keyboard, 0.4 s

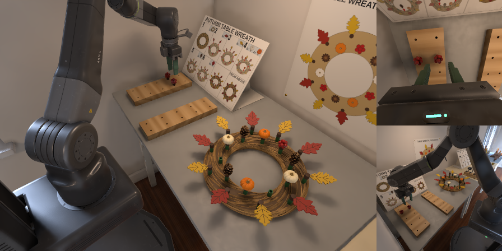R -87 509 938, 1 100 -1, 52 -1 -86, 44. Base. Camera 618, -2 67 74, 100 3 0

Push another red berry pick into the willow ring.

> a2 f8 w2
